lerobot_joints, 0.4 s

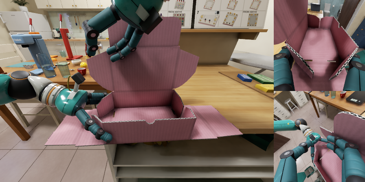R joints 66 36 -44 114 -115 67 -59, 448 75 1026, 28 69 -67, 79 -56 -25, 40, tips 0 -29 146, 12 28 147, -12 28 147. L joints 39 50 -46 92 -58 50 -166, 429 68 853, 0 -91 -41, -100 -2 5, 126, tips 0 83 141, 12 -72 146, -12 -73 147. Torso joints 484. Base. Head 0 30. Camera 198 0 1065, 87 0 -50, 0 -100 0
{"right_j1.pos": 65.8, "right_j2.pos": 35.9, "right_j3.pos": -44.2, "right_j4.pos": 113.6, "right_j5.pos": -115.0, "right_j6.pos": 66.9, "right_j7.pos": -59.1, "right_grip.pos": 32, "right_thumb_x.pos": 0.0, "right_thumb_y.pos": -29.0, "right_thumb_z.pos": 145.5, "right_index_x.pos": 11.5, "right_index_y.pos": 28.1, "right_index_z.pos": 146.5, "right_middle_x.pos": -11.5, "right_middle_y.pos": 28.1, "right_middle_z.pos": 146.7, "left_j1.pos": 39.0, "left_j2.pos": 49.8, "left_j3.pos": -45.8, "left_j4.pos": 91.7, "left_j5.pos": -57.8, "left_j6.pos": 50.4, "left_j7.pos": -166.3, "left_grip.pos": 100, "left_thumb_x.pos": 0.0, "left_thumb_y.pos": 82.7, "left_thumb_z.pos": 141.3, "left_index_x.pos": 11.5, "left_index_y.pos": -72.4, "left_index_z.pos": 146.4, "left_middle_x.pos": -11.5, "left_middle_y.pos": -72.5, "left_middle_z.pos": 146.8, "t1.pos": 483.9, "forward.pos": 0.0, "left.pos": 0.0, "turn_left.pos": 0.0, "pan.pos": -0.1, "tilt.pos": 29.9}

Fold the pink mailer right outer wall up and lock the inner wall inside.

{"right_j1.pos": 68.7, "right_j2.pos": 34.2, "right_j3.pos": -44.1, "right_j4.pos": 101.5, "right_j5.pos": -109.6, "right_j6.pos": 64.2, "right_j7.pos": -69.4, "right_grip.pos": 32, "right_thumb_x.pos": 0.0, "right_thumb_y.pos": -29.3, "right_thumb_z.pos": 145.9, "right_index_x.pos": 11.5, "right_index_y.pos": 28.2, "right_index_z.pos": 146.5, "right_middle_x.pos": -11.5, "right_middle_y.pos": 28.5, "right_middle_z.pos": 146.5, "left_j1.pos": 39.0, "left_j2.pos": 49.7, "left_j3.pos": -45.8, "left_j4.pos": 91.6, "left_j5.pos": -57.9, "left_j6.pos": 50.5, "left_j7.pos": -166.3, "left_grip.pos": 97, "left_thumb_x.pos": 0.0, "left_thumb_y.pos": 56.7, "left_thumb_z.pos": 150.2, "left_index_x.pos": 11.5, "left_index_y.pos": -52.6, "left_index_z.pos": 151.5, "left_middle_x.pos": -11.5, "left_middle_y.pos": -50.8, "left_middle_z.pos": 151.8, "t1.pos": 483.8, "forward.pos": -0.1, "left.pos": 0.1, "turn_left.pos": 0.0, "pan.pos": -0.1, "tilt.pos": 29.9}
